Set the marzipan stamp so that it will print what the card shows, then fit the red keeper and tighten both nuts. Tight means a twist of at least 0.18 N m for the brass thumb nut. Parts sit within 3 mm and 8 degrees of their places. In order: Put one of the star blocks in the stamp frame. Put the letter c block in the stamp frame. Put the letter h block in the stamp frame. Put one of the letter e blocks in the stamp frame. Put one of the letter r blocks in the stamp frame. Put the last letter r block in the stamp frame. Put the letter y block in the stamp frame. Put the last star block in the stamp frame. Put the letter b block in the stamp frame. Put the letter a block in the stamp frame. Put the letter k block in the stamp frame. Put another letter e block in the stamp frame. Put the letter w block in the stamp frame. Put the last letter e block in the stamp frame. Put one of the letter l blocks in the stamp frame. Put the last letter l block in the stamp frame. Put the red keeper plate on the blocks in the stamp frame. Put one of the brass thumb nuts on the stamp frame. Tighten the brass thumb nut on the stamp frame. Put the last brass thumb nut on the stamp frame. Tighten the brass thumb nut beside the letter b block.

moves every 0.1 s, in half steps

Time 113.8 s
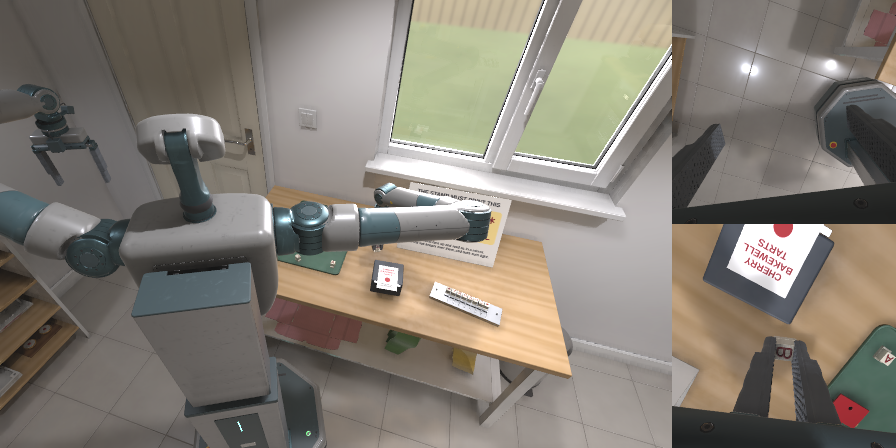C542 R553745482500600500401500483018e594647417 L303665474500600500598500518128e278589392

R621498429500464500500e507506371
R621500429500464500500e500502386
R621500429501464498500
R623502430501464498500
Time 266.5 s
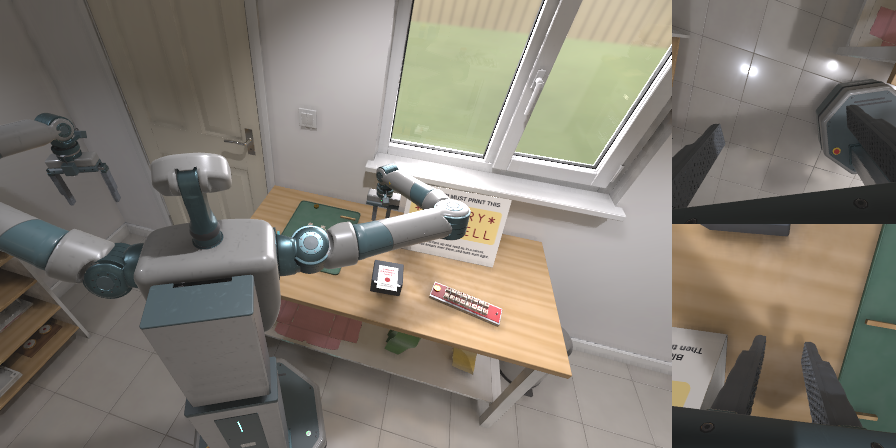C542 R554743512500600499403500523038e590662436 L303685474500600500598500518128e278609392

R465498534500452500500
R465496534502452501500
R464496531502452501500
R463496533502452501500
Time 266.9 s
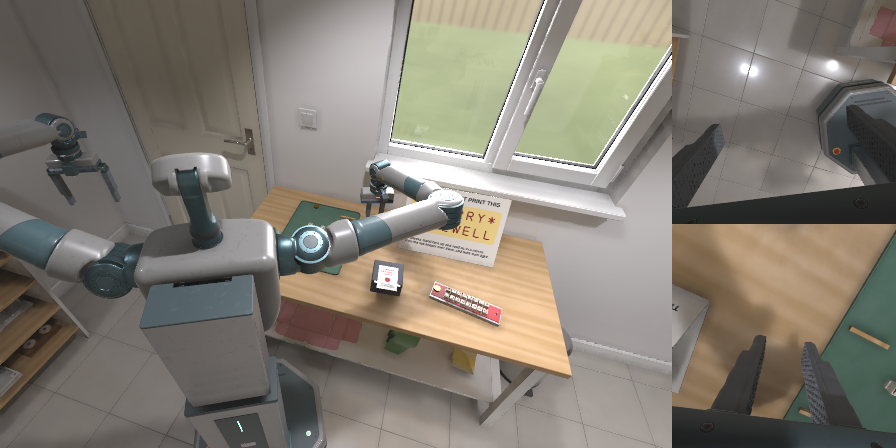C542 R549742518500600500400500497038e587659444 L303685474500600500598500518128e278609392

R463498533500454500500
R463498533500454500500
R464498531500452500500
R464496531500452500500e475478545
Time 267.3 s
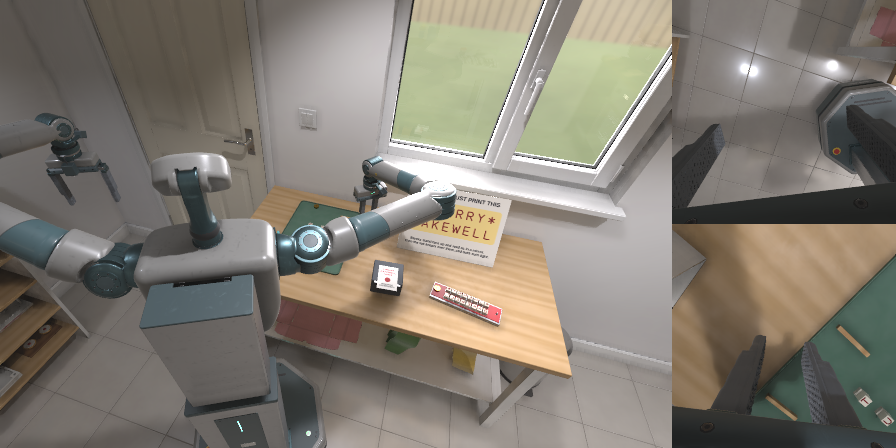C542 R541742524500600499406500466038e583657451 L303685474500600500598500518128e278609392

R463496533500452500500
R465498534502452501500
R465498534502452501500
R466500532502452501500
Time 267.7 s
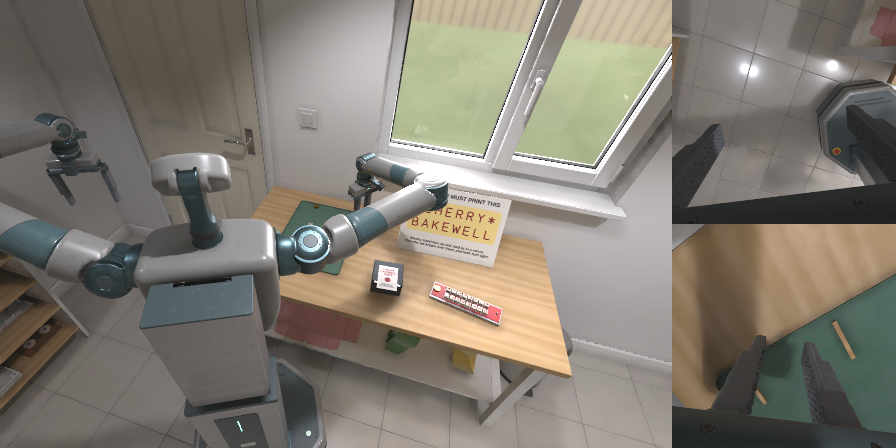C542 R535742530500600500419500441038e579654459 L303685474500600500598500518128e278609392

R463498533500452500500
R464500531500454500500
R463500533500454500500
R465502534502452501500
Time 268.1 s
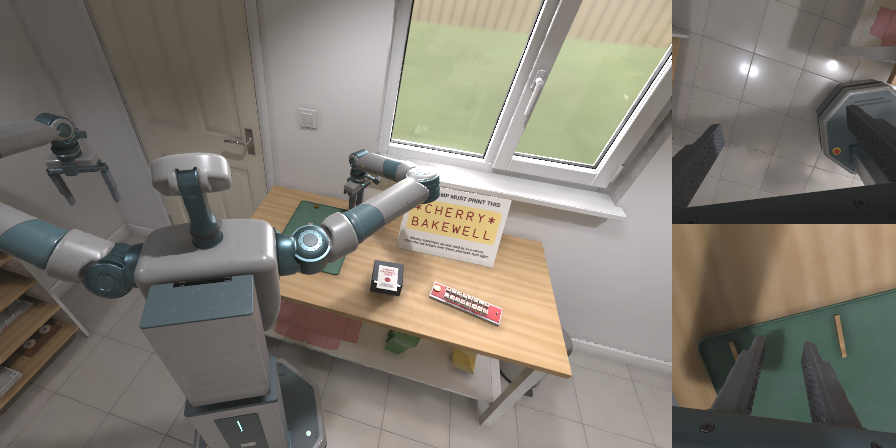C542 R529743536500600499439500421038e574653466 L303685474500600500598500518128e278609392

R466504532502452501500
R465504534502452501500
R465502534500454500500e462492544
R465504534500452500500
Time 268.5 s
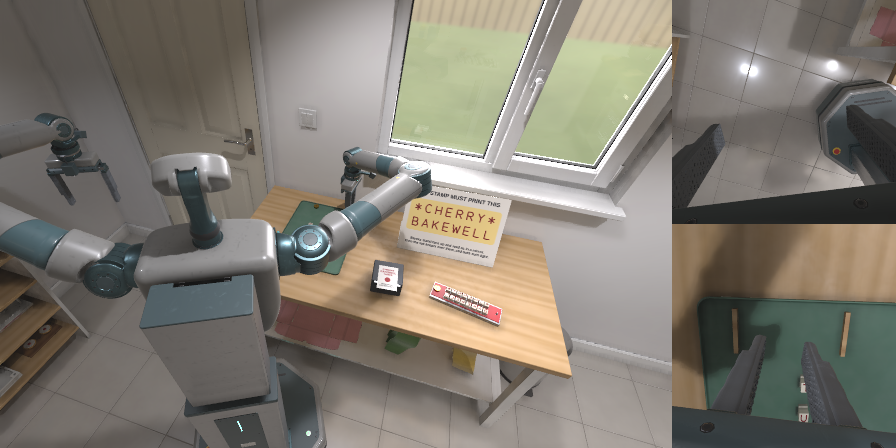C542 R523744542500600499464499407038e569653473 L303685474500600500598500518128e278609392

R465504534501452498500
R466506532502452501500
R466506532502452501500
R466508532502452501500
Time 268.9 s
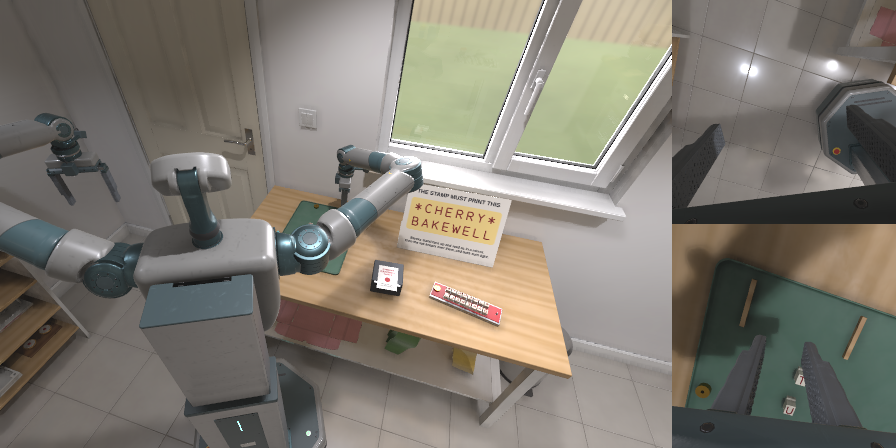C542 R517745548500600500492500400038e563653479 L303685474500600500598500518128e278609392

R466508532500452500500
R465508534500454500500
R468508533500454500500
R468510533503454499500
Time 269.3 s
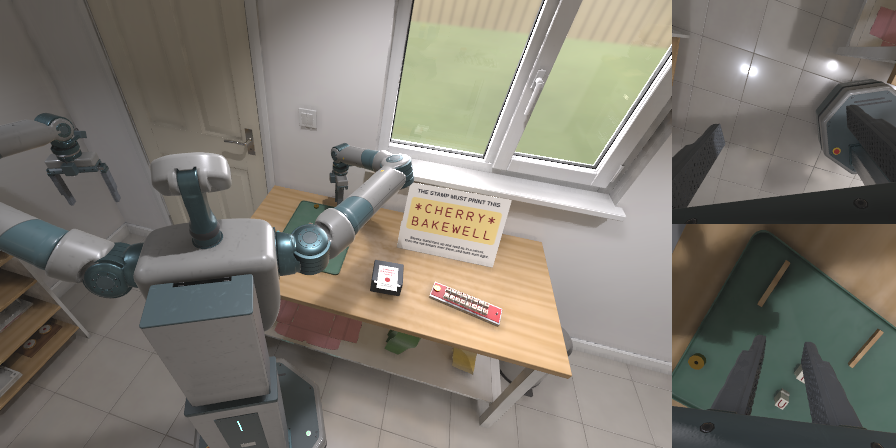C542 R511747554500600499520499402038e556654485 L303685474500600500598500518128e278609392

R468510533503452499500e458508535
R468512533502452501500e456504534
R468510533500452500500e453508535
R468512533500452500500
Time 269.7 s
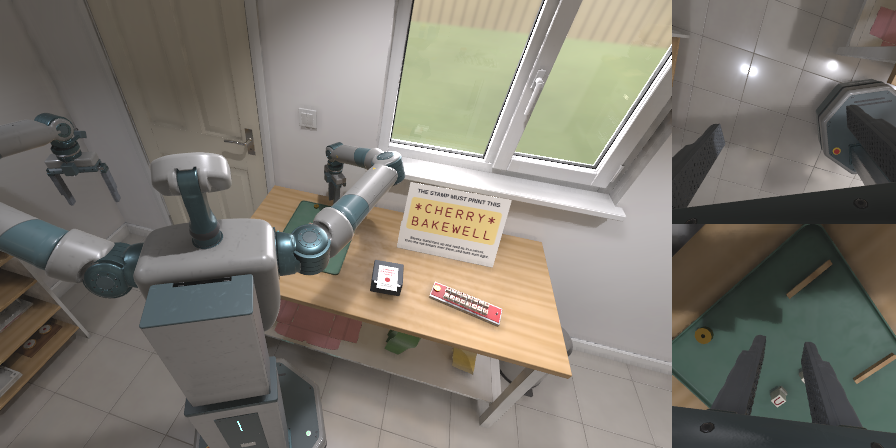C542 R506749560500600500544500410038e550655490 L303685474500600500598500518128e278609392

R468514533500452500500
R468514533502452501500
R468514531502452501500
R470516532503452499500
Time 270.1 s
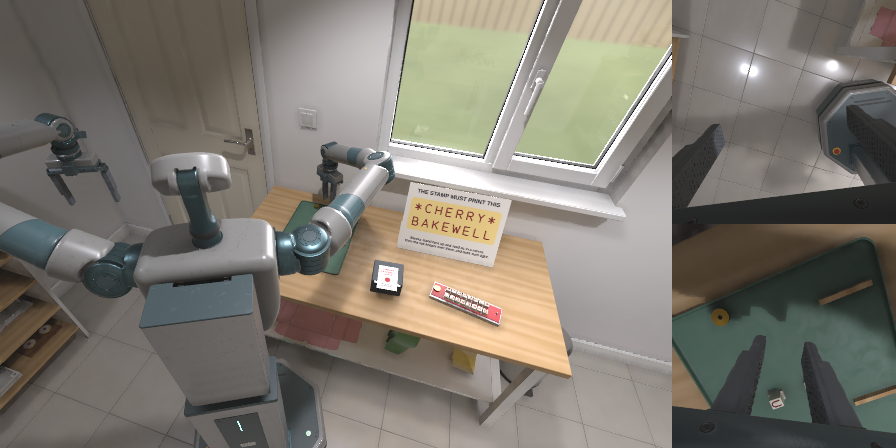C542 R500752566500600500570500429038e543658495 L303685474500600500598500518128e278609392

R471514530501456498500
R480510521500470500500
R489504508500484500500
hold
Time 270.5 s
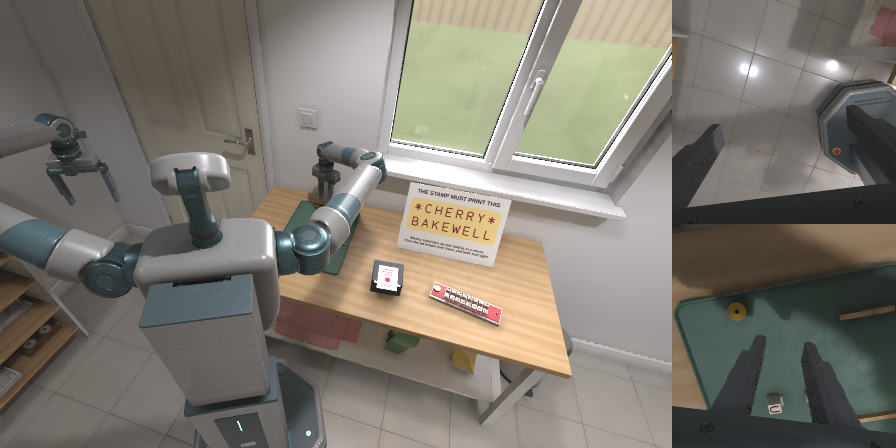C542 R497754570500600499581500442038e537661499 L303685474500600500598500518128e278609392

hold
hold
hold
hold
R490504511500484500500
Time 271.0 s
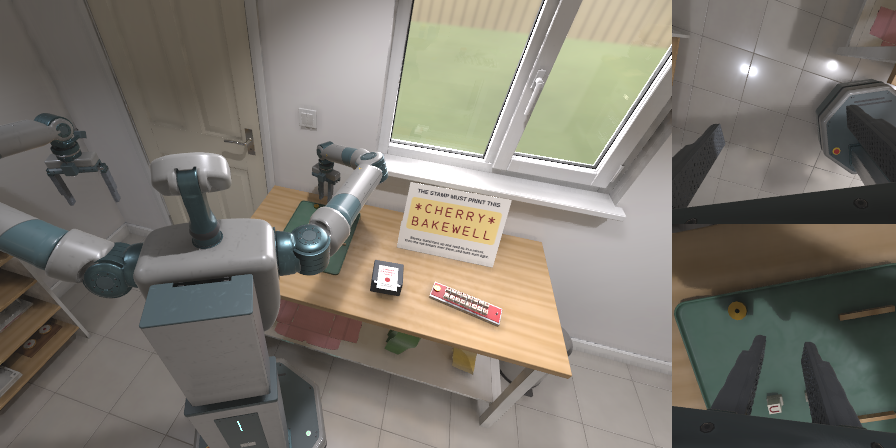C542 R497754570500600500582500443038e537661499 L303685474500600500598500518128e278609392

R479510523500468500500
R468518533500456500500
R462524539502456501500
R456536547502460501500
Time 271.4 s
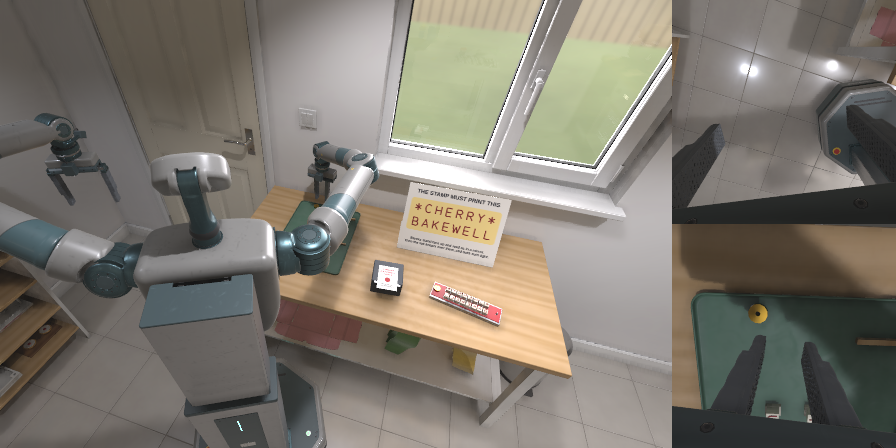C542 R491757576500600500593500464038e530664502 L303685474500600500598500518128e278609392

R452548550502468501500
R462550539501480498500
R477546524
R491528509503498499500
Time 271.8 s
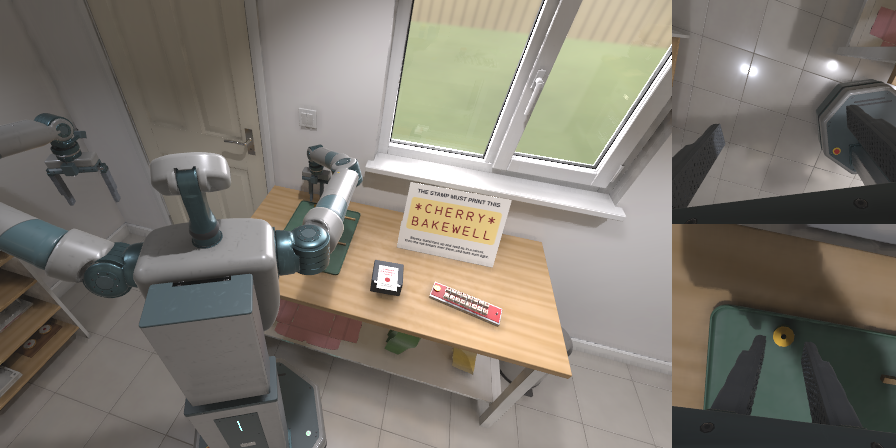C542 R485765582500600499597499475038e516672506 L303685474500600500598500517128e278609392

R499512502
R503502499502500501500
hold
hold
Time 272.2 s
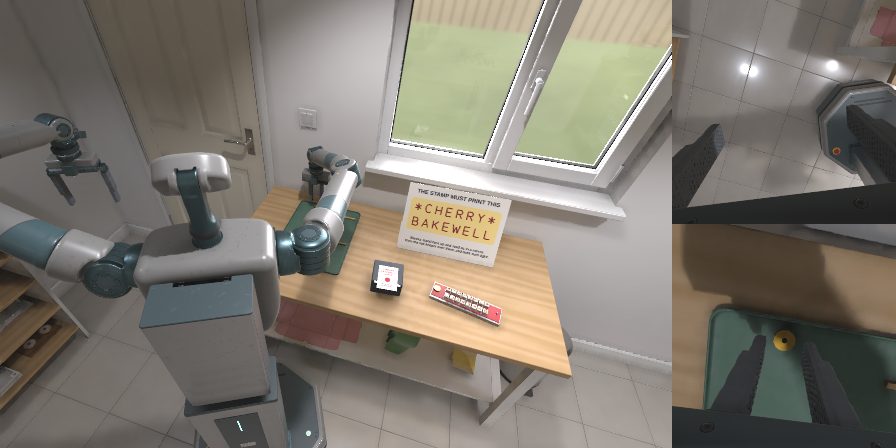C542 R485767583500600500597500475038e516674507 L303685474500600500598500518128e278609392

hold
R501514498
R502530496
R502540496
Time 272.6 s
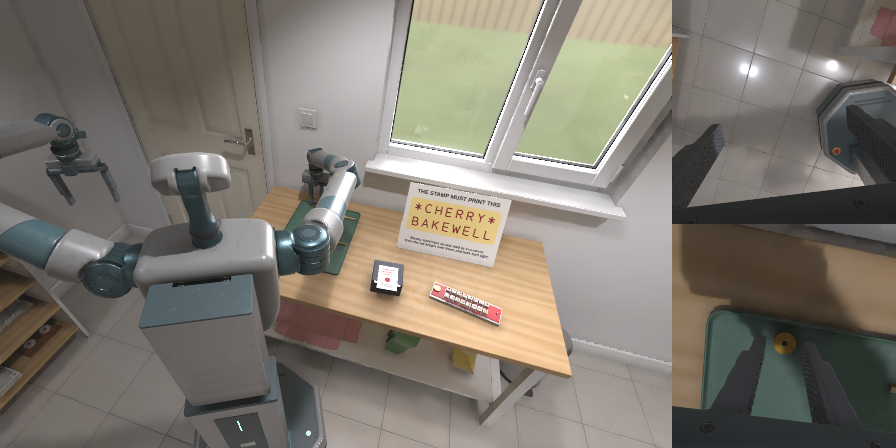C542 R485770583500600500597500475038e515675507 L303685474500600500598500518128e278609392

R501538498
R501528498
R501518498
R502508496
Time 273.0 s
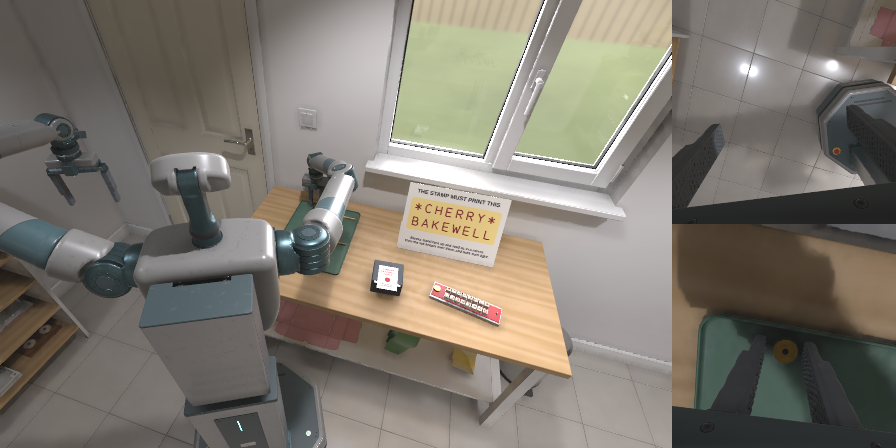C542 R485775583500600500597500475038e513679507 L303685474500600500598500518128e278609392

hold
hold
hold
R501498498500500500462
hold
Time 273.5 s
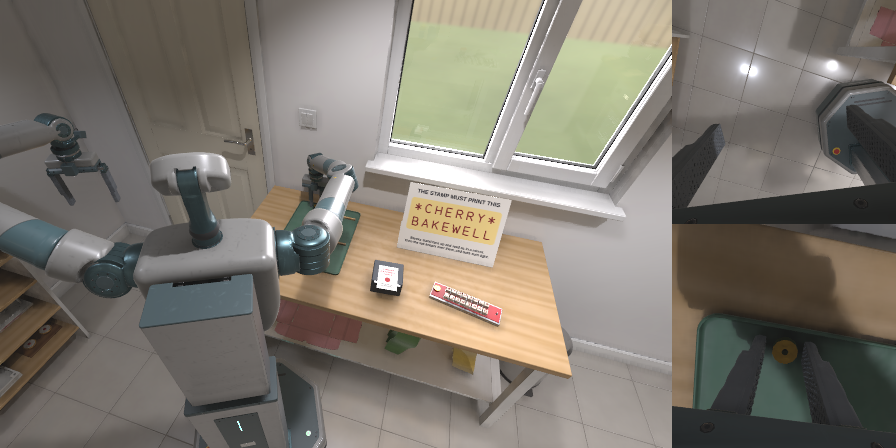C542 R485775583500600500597500475037e513679507 L303685474500600500598500518128e278609392

hold
hold
R502484496
R505460496
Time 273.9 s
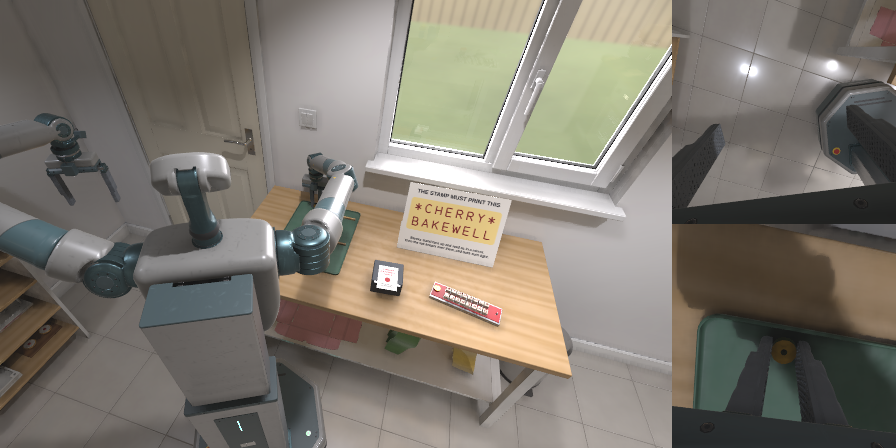C542 R485775583500600500597500475025e513679507 L303685474500600500598500518128e278609392

R521438481e541452494
R547428457500502500500
R575434433500506500500
R593450415499512502500
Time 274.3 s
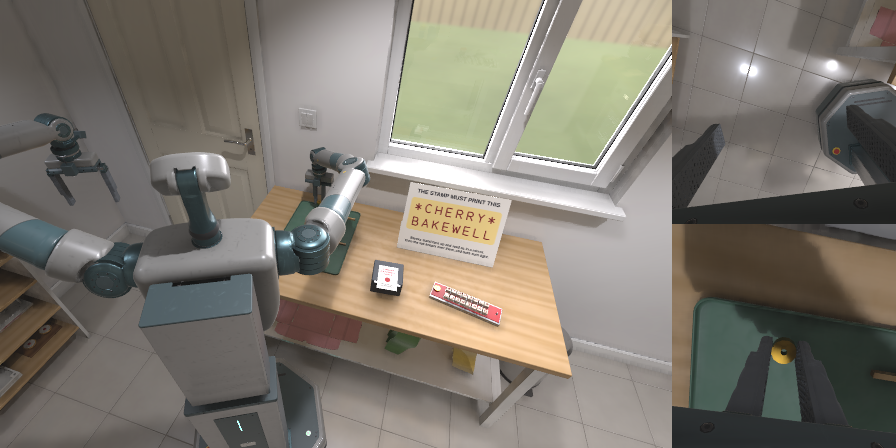C542 R489766579501600501597500475025e526669504 L303686474500600500598500517128e278609392

R604464407499516502500
R605472405497518501500
R605472405497518501500
R605474405497518501500
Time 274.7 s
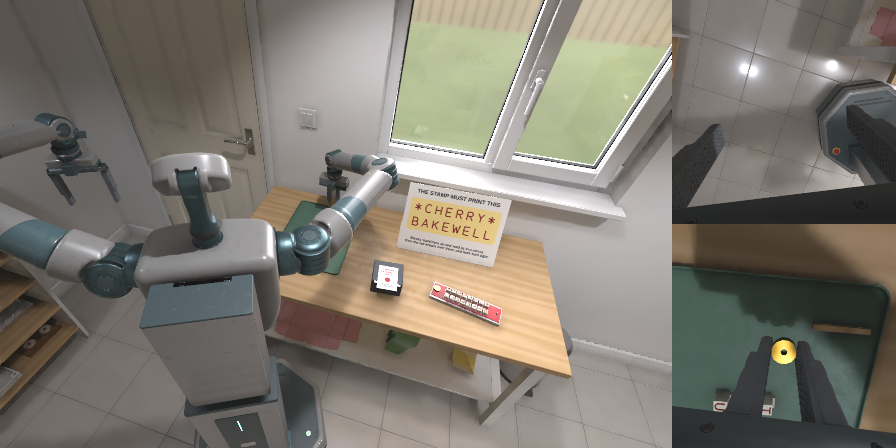C542 R508759562500600501594500465025e549662492 L303685474500600500598500518128e278609392

R605476403497518501500e604482414
R607478404497518501500e597486410
R605480403497518501500e590488407
R606482406498518499500e587498401
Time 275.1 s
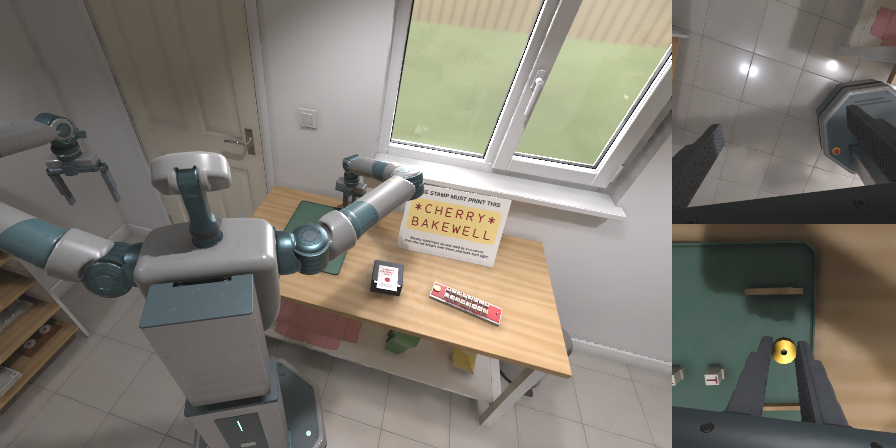C542 R527755546500600501589501455025e567660476 L303685474500600500598500518128e278609392

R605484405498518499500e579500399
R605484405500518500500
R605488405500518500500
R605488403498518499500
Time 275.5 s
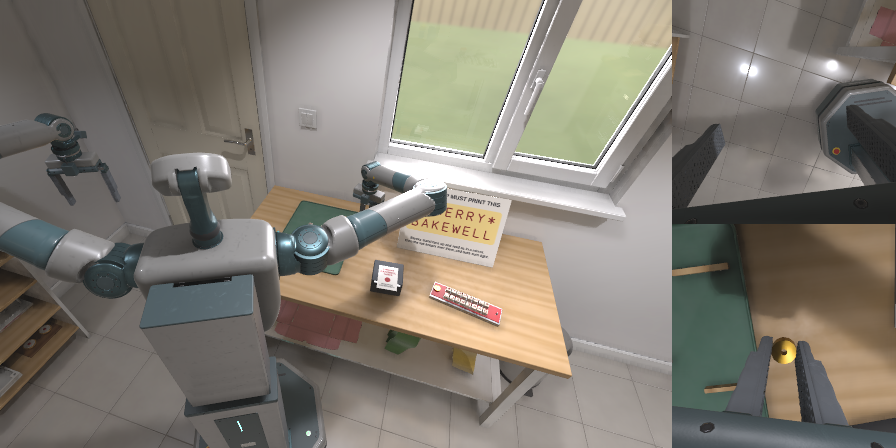C542 R545753530500600501584501446025e581660456 L303685474500600500598500518128e278609392

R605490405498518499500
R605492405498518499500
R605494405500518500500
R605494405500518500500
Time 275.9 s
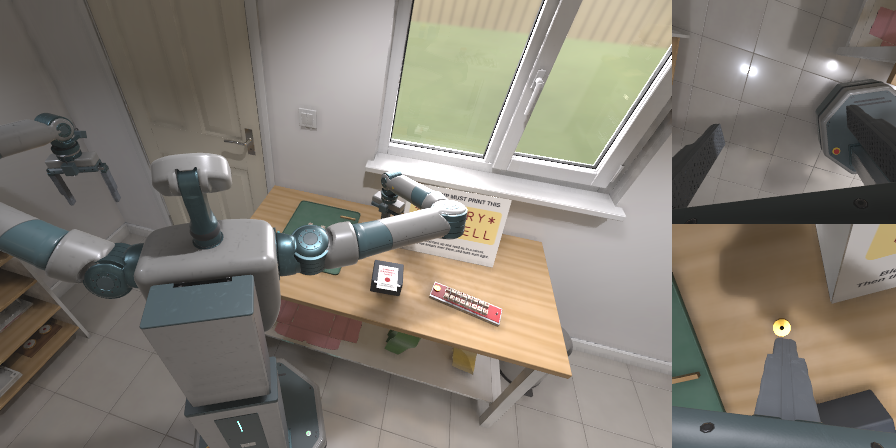C542 R563751514500600501578501437000e590665435 L303685474500600500598500518128e278609392

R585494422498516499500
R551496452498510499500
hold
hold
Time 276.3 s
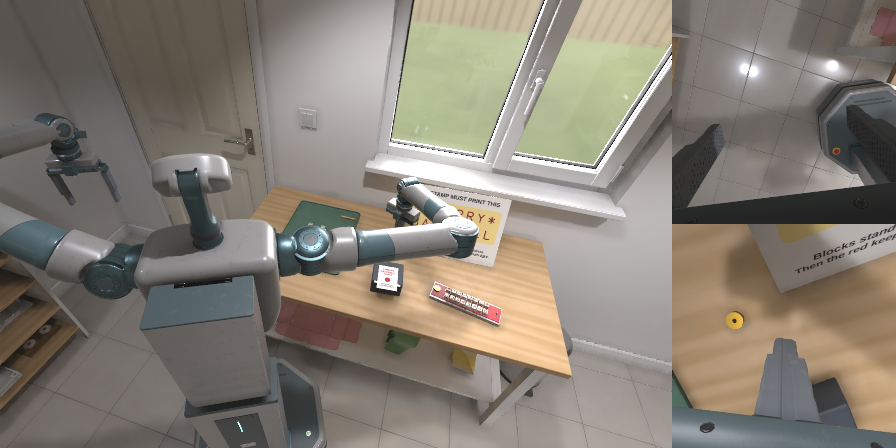C542 R574751504500600501573501432000e593667423 L303685473500600500598500518128e278609392

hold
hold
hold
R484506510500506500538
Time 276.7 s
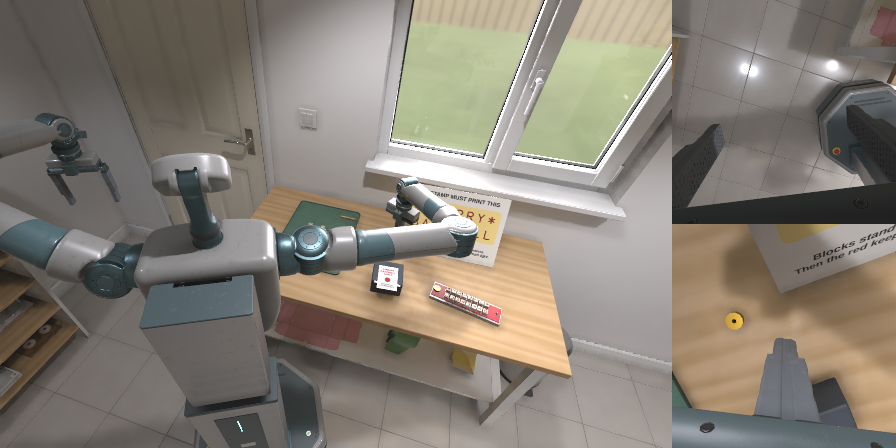C542 R574751504500600500573500432000e593667423 L303685474500600500598500517128e278609392

R467518526500516500500
R447532543500528500500
R441542551500538500500
R441552549500542500500
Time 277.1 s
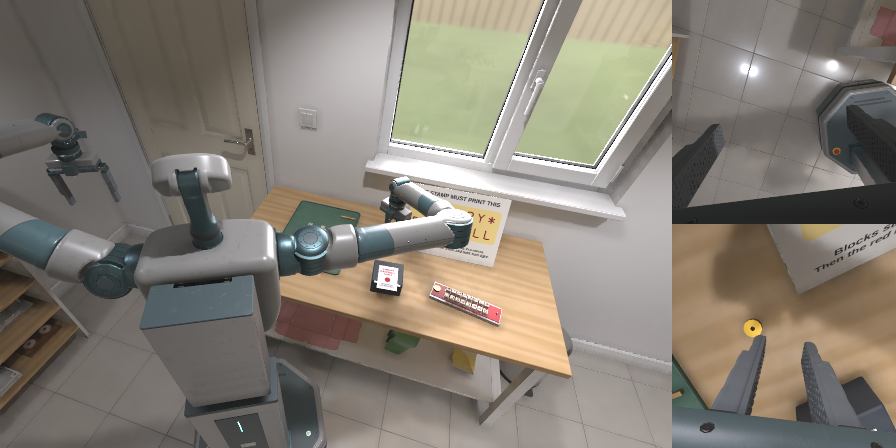C542 R567756510500600500563500422038e591666432 L303685474500600500598500518128e278609393

R450560540500540500500
R467558526502528501500
R483546511502516501500
R495528502
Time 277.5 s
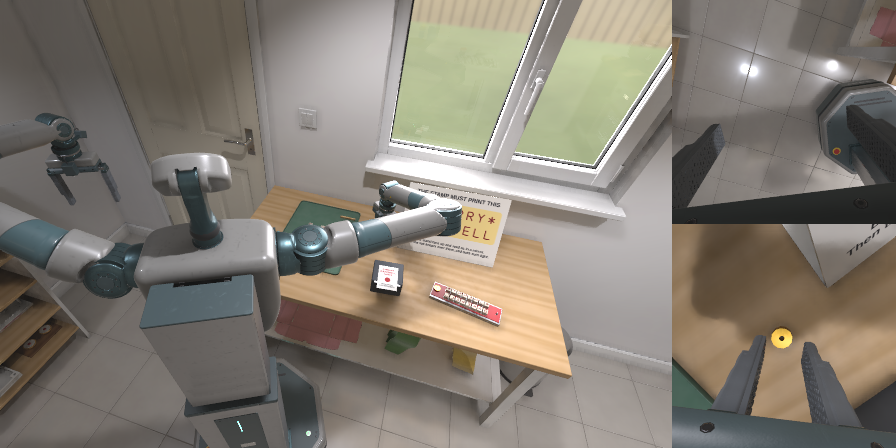C542 R560766516500600499547500412038e588666442 L303685474500600500598500517128e278609392

hold
hold
hold
R498514499
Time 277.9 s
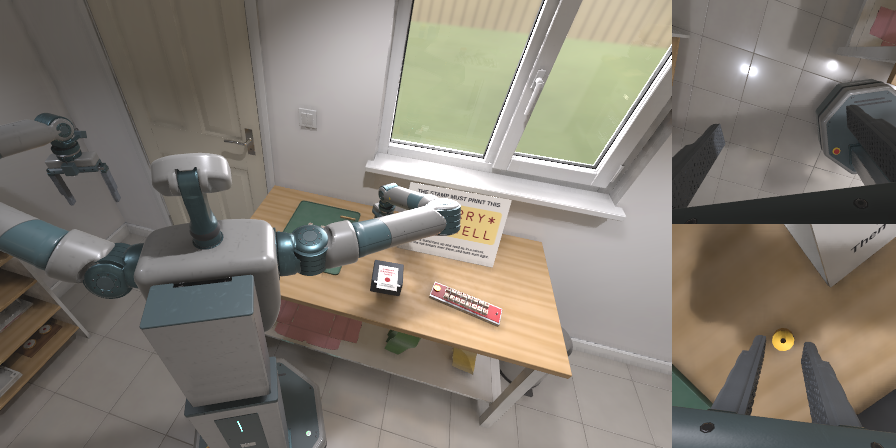C542 R560768516500600500547500412038e587666443 L303685474500600500598500518128e278609392

R498530499
R498540499501500498500
R500538500
R498528499
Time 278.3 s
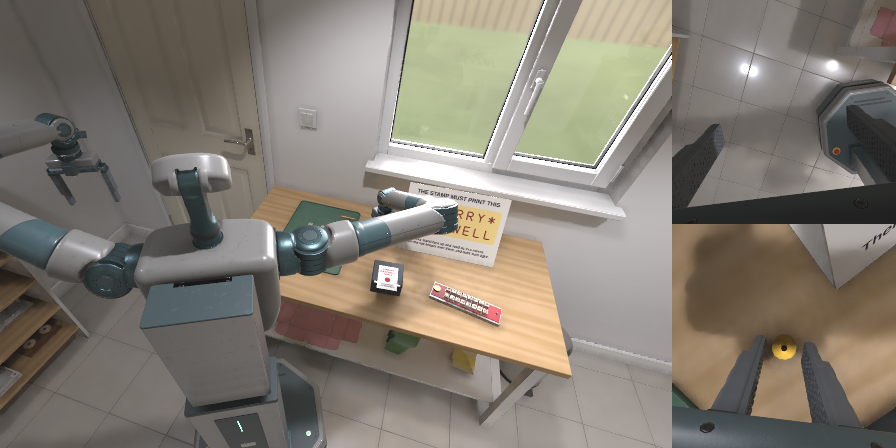C542 R560774516501600500547500412038e586667445 L303685474500600500598500518128e278609392

R499518497
R499508497
hold
hold
hold
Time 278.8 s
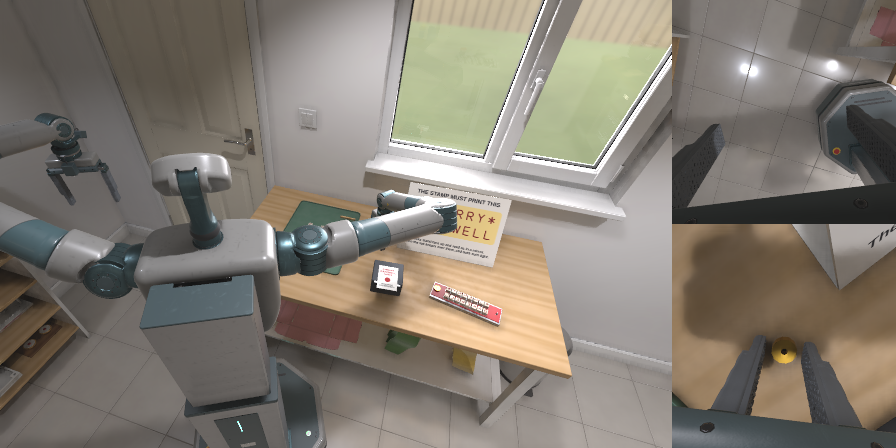C542 R560776516501600500547500412038e586668446 L303685474500600500598500518128e278609392

R501498498500500500462
hold
hold
hold
R499484497
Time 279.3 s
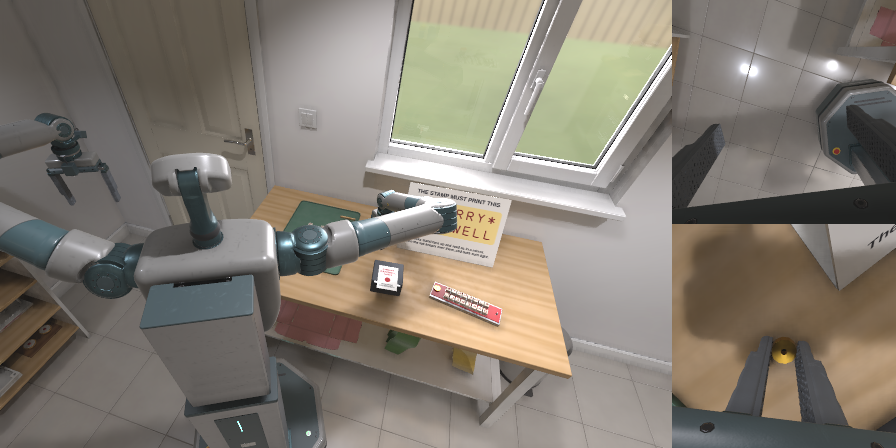C542 R560776516500600500547500412025e586668446 L303685474500600500598500518128e278609392

R500462496
R515440483
R540426462500502500500
R568432436
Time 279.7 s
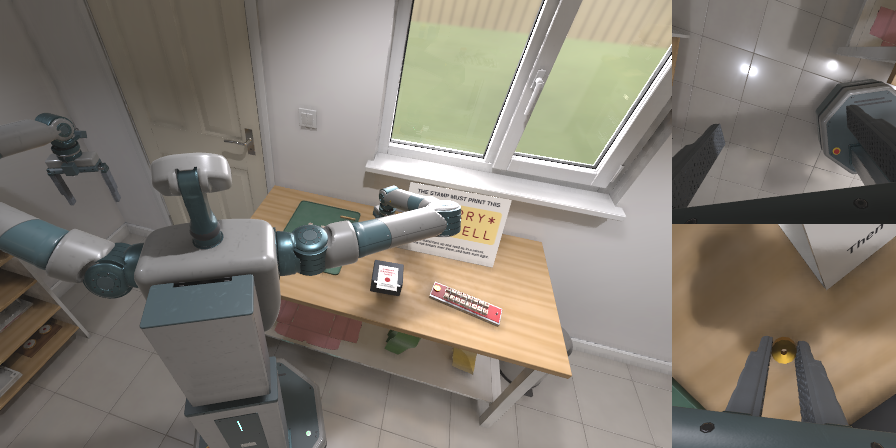C542 R562768514501600500546500411025e588667440 L303685474500600500598500517128e278609392

R587446421500504500500
R597464410500504500500
R600472410500504500500e519518384
R601476408498504499500
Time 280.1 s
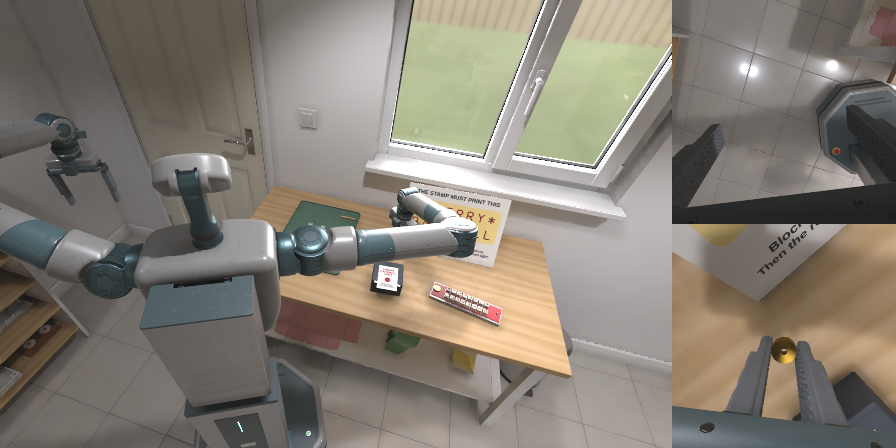C542 R578761500500600501544501410025e594668420 L303685474500600500598500518128e278609392

R601478408498506499500
R602480406498506499500
R602482406500506500500
R601484408500504500500e496516411
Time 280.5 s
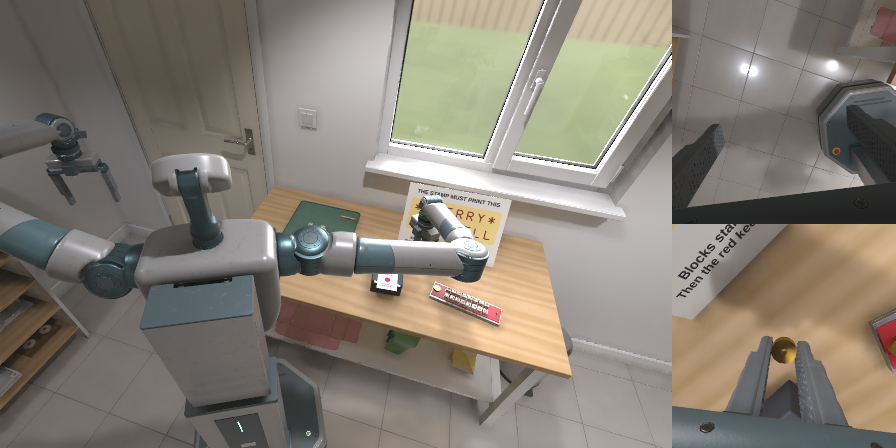C542 R595757485500600500542500409025e595671401 L303685474500600500598500518128e278609393

R603486409500506500500e494514416
R603488409e492512424
R604488407499506497500e490508432
R602490406e490508441
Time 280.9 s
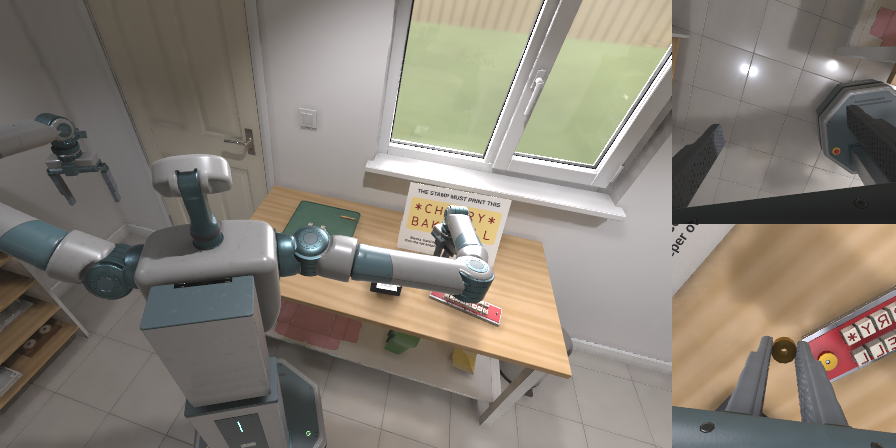C542 R613755469499600501539501408025e594673387 L303685474500600500598500518128e278609393

R602492406499506497500e491504448
R602496406e492504458
R602496406498506499500e490504461
R601496408e492502471
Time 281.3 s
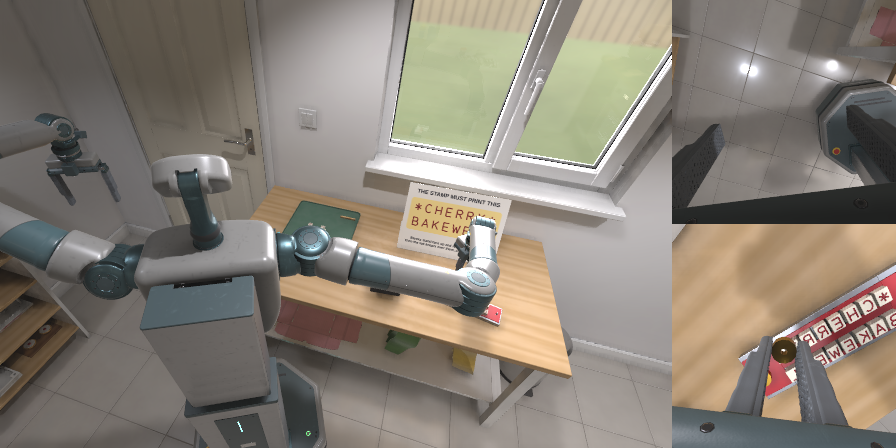C542 R631755453500600500536500407025e592674379 L303685474500600500598500518128e278609393

R602500406501506498500e494502477
R602504406e497506487
R604506407501506498500e497508496
R596516412
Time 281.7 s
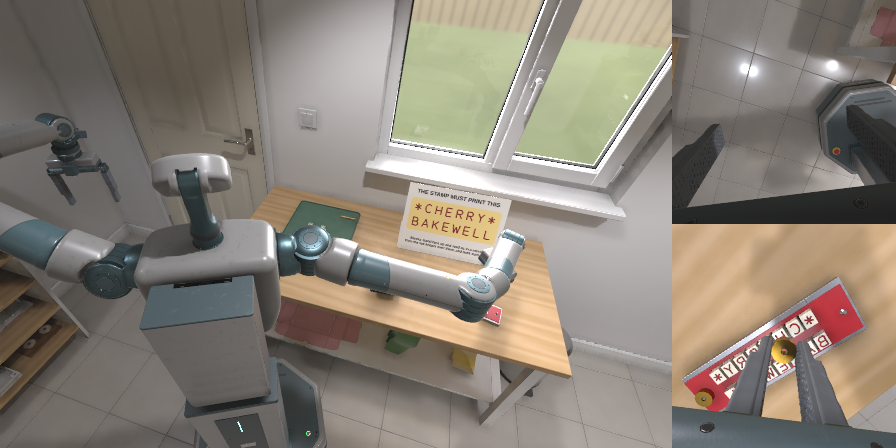C542 R649755438499600501534501406025e591675376 L303685474500600500598500518128e278609393

R587534421
R564546441
R538548465
R516536486
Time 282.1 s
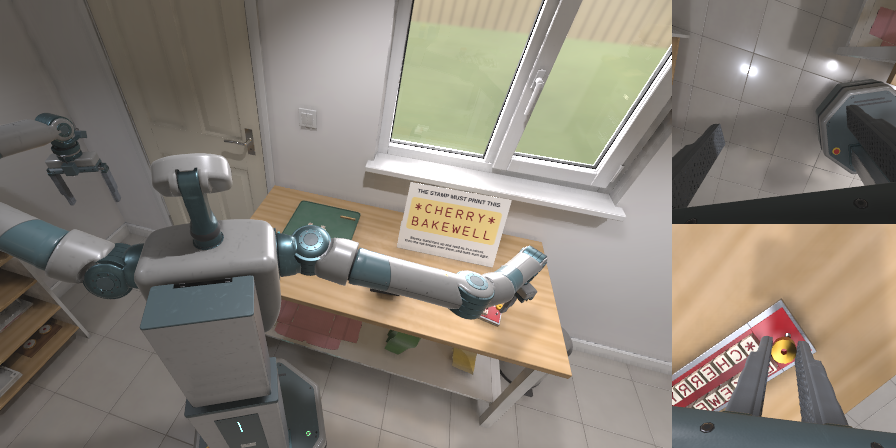C542 R661762426499600501532501405025e592678380 L303685474500600500598500518128e278609393

hold
R498504499
hold
hold
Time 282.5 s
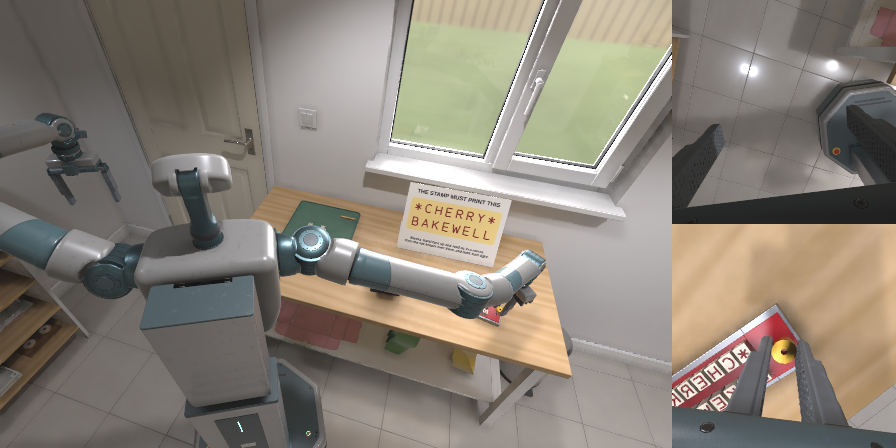C542 R662765426500600500533500405025e592679381 L303685474500600500598500518128e278609393

hold
R498506499
R498512499
R498516499498500499500
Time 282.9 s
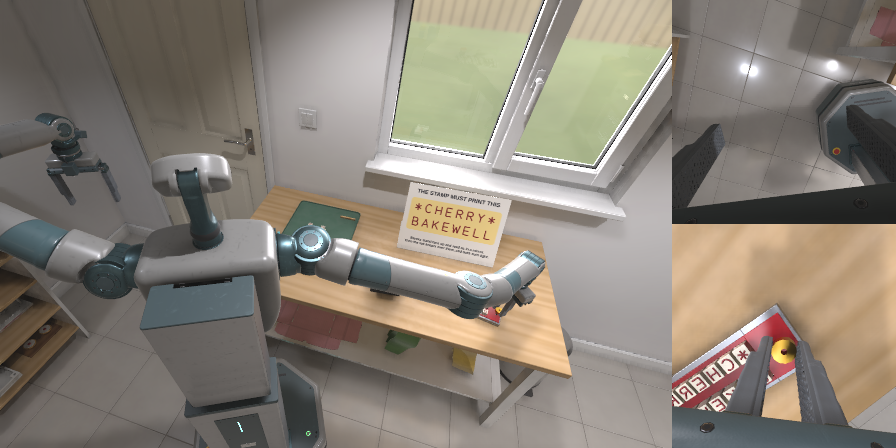C542 R661766426500600500533500405025e592679381 L303685474500600500598500518128e278609393

R499512497
R499510497
R499506497
R499506497
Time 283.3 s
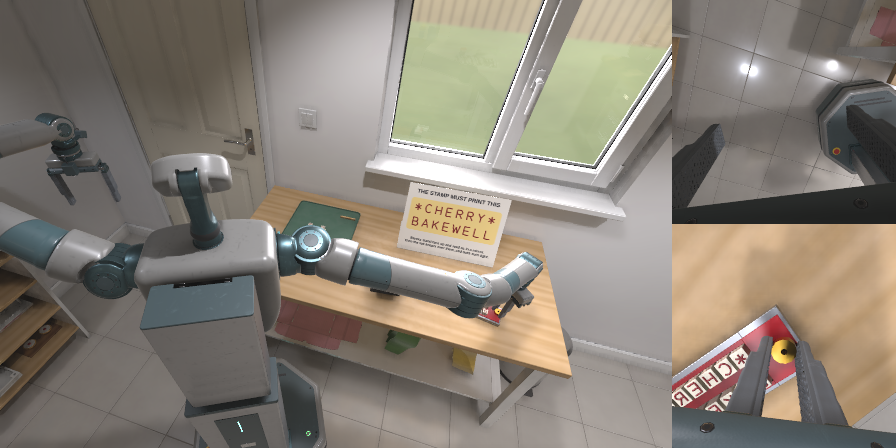C542 R661769426500600500533499405025e592680382 L303685474500600500598500518128e278609393

R499506497
R498506499
R498504499
hold
hold
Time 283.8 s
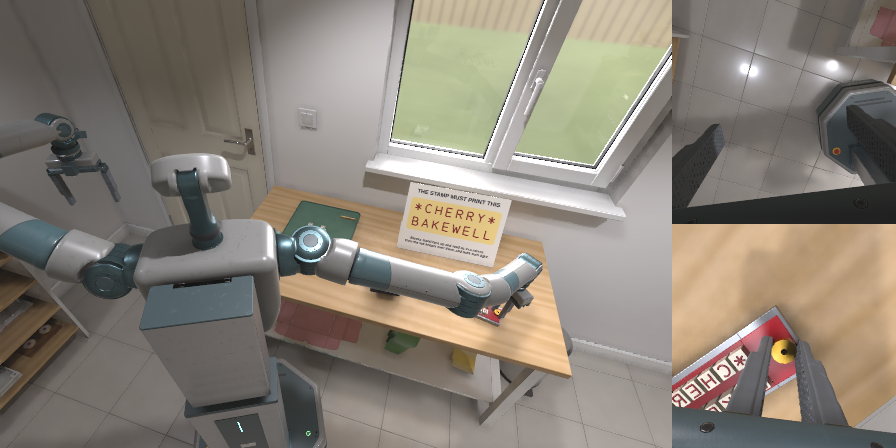C542 R661770426500600500533500405025e592680383 L303685474500600500598500517128e278609393

R498502499502546501500e497510496
R498502499502590501500
R498502499500624500500
R497502496500634500500e500506500
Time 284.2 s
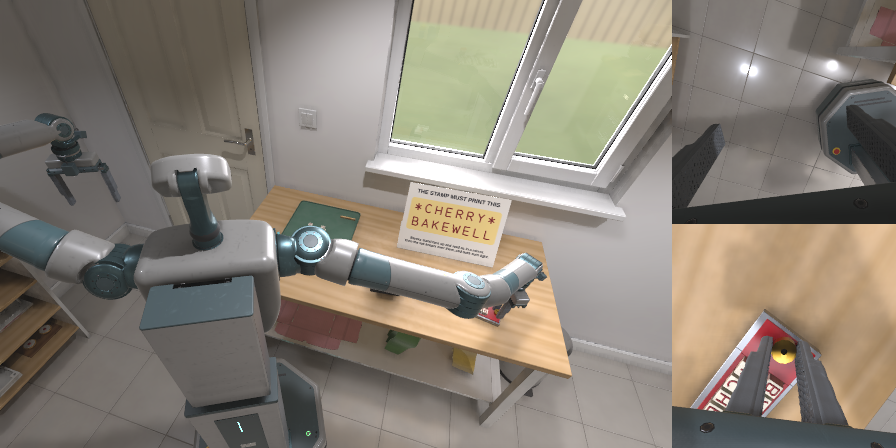C542 R661770426500600500493500400025e592681383 L303685474500600500598500518128e278609393

R496502498500636500500
R496502498502638501500
R496502498502636501500e502502501
R496502498502636501500
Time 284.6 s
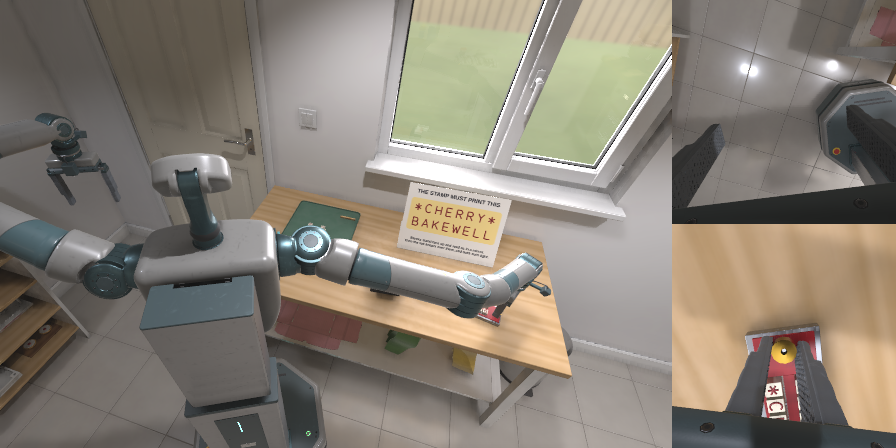C542 R661770426500600499423500436025e592681383 L303685474500600500598500518128e278609393

R497502496500636500500e500506500
R496502498500638500500
R496502498500638500500
R496502498500638500500e498502499
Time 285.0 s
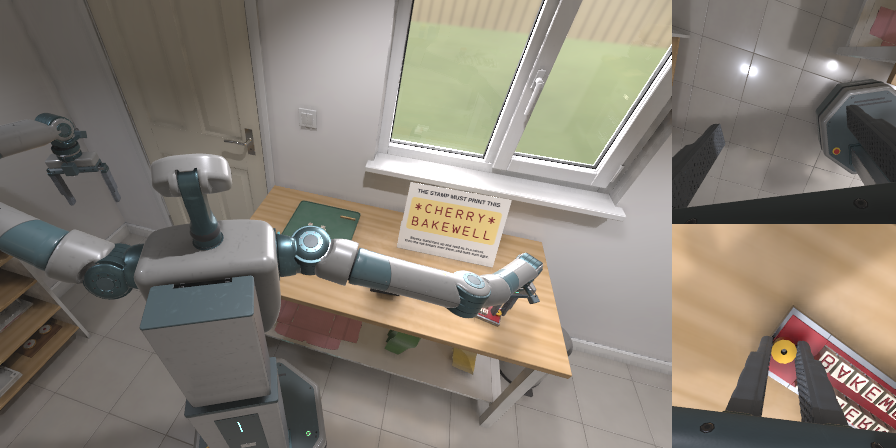C542 R661770426500600499401500511025e592681383 L303685474500600500598500518128e278609393

R496502498500636500500
R496502498500636500500
R496502498500636500500e497504496
R496502498500638500500
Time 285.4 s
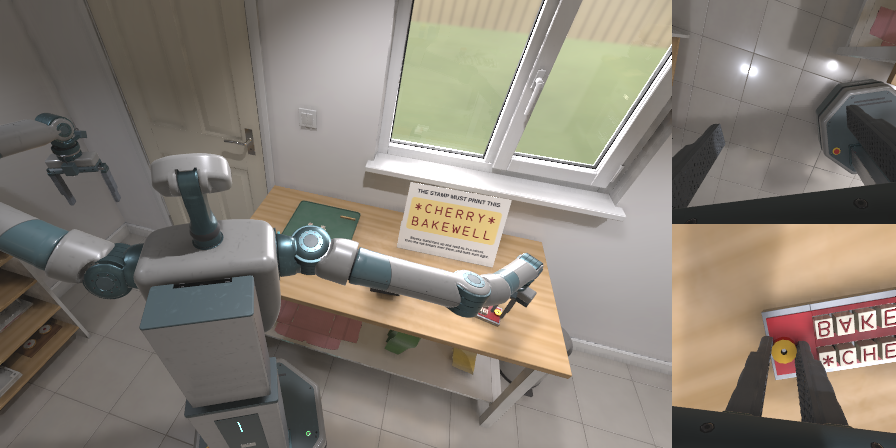C542 R662770426500600500439500579025e592681383 L303685474500600500598500517128e278609393

R496502498500638500500
R496502498500638500500e499502497
R496502498500636500500
R496502498500636500500
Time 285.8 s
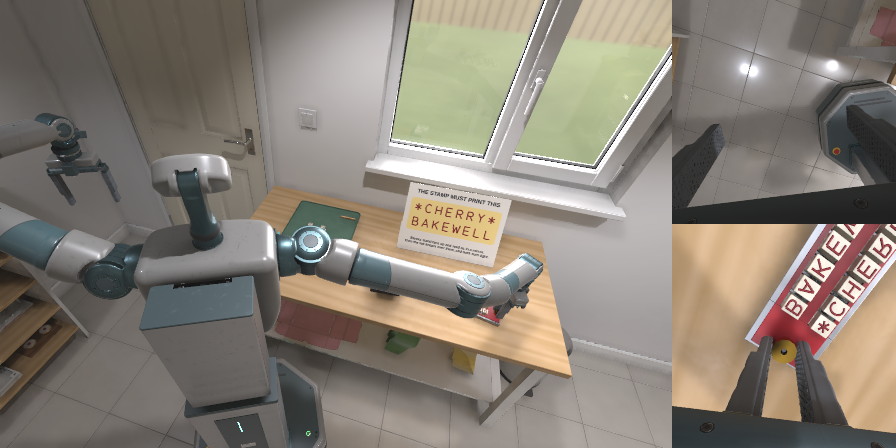C542 R662770426500600500515500599025e592681383 L303685474500600500598500518128e278609393

R496502498500636500500e499504497
R496500498500636500500
R496500498502638501500
R496500498502638501500e499502497
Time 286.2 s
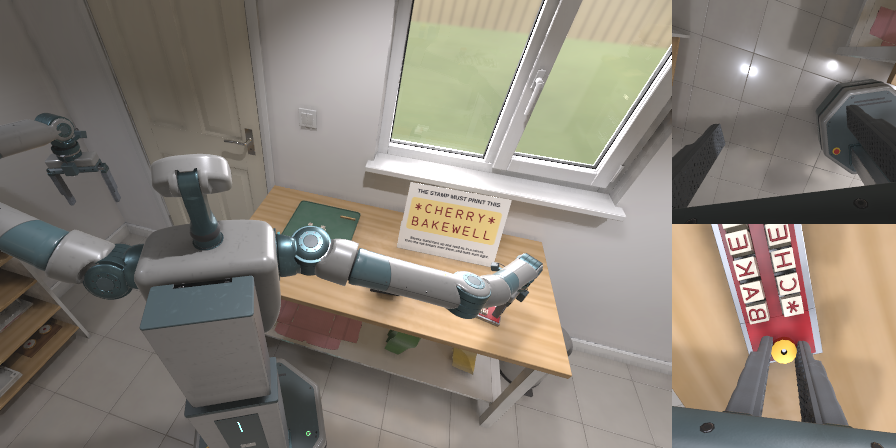C542 R662770426500600500581500558025e592681383 L303685474500600500598500518128e278609393

R496500498502638501500
R496500498502636501500
R496500498502636501500e501504498
R496500498500628500500
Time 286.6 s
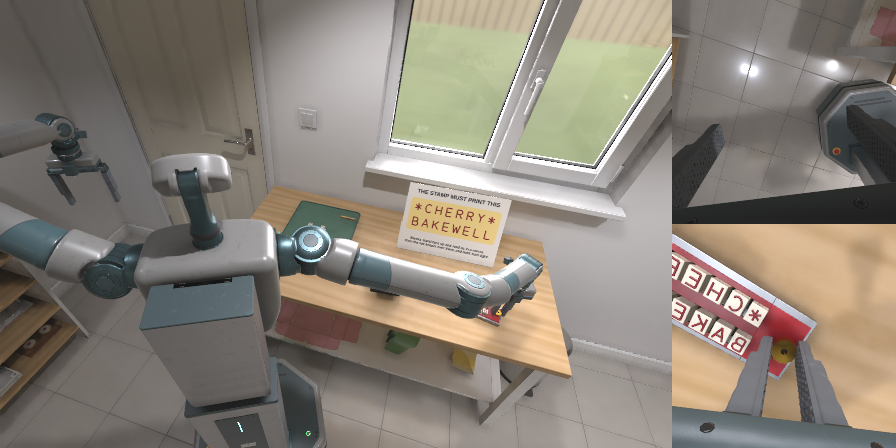C542 R661770426500600500598500482025e592681382 L303685474500600500598500518128e278609393

R498500499500592500500
R498500499500550500500
hold
R498498499500504500510
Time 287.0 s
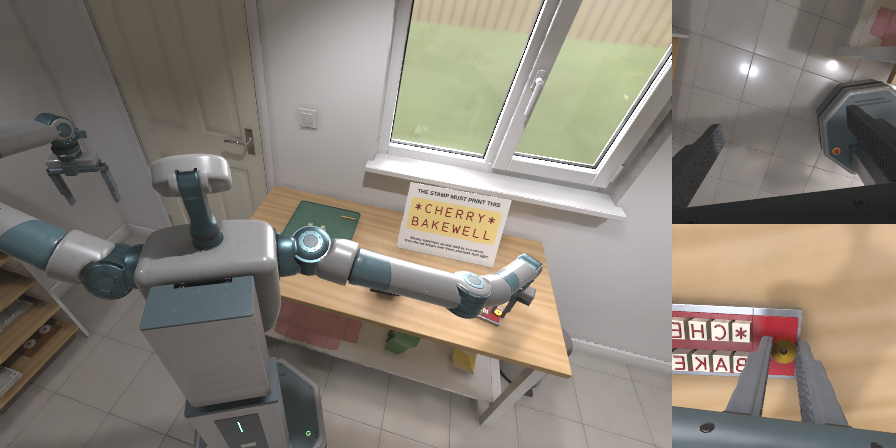C542 R661770426500600500583500444025e592681382 L303685474500600500598500518128e278609393

hold
R498496499500492500500
R496496498500454500500
R497496496500412500500e497504496
